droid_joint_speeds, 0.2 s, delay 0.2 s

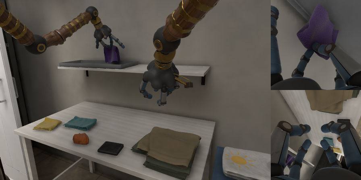R joints 95 87 -136 132 26 -26 -55, 481 -366 329, 54 30 -79, -55 83 -6, 46, tips 0 -33 179, 33 0 179, 0 33 179, -33 0 179. L joints 15 47 -29 82 14 -86 16, 958 203 521, 62 0 -79, -79 1 -62, 3, tips 0 0 176, 119 0 176, -1 -23 177, -124 0 174. Torso joints 644. Base. Camera -216 -629 545, 85 45 -25, 46 -89 -3

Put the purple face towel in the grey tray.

[0.00, 0.00, 0.00, 0.00, 0.00, 0.00, 0.00, 0.77, 0.000, 0.000, 0.000, 0.000, 0.000, 0.000, 0.000, 0.000, 0.000, 0.000, 0.000, 0.000, 0.05, -0.12, -0.01, 0.20, -0.03, -0.09, 0.00, 1.00, 0.000, 0.000, 0.000, 0.000, 0.000, 0.000, 0.000, 0.000, 0.000, 0.000, 0.000, 0.000, 0.000, 0.000, 0.000, 0.00]
